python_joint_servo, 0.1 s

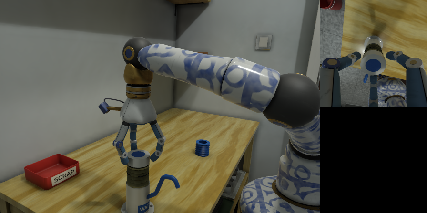R joints 111 -63 82 84 64 100 98, 511 191 165, 0 0 -100, -46 -89 0, 66, tips 0 -41 147, 36 20 147, -35 21 146. Torso joints 388. Base. Camera 320 719 428, 24 -94 -24, -97 -26 3
arm.servo_j([1.941, -1.099, 1.435, 1.466, 1.113, 1.739, 1.710])
arm.gripper.move(0.066)
arm.move_thumb(0.000, -0.041, 0.147)
arm.move_index(0.036, 0.020, 0.147)
arm.move_middle(-0.035, 0.021, 0.146)
torso.move(0.388)
base.move(0.000, 0.000, 0.000)

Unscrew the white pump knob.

arm.servo_j([1.939, -1.103, 1.432, 1.465, 1.112, 1.738, 1.726])
arm.gripper.move(0.065)
arm.move_middle(-0.036, 0.020, 0.146)
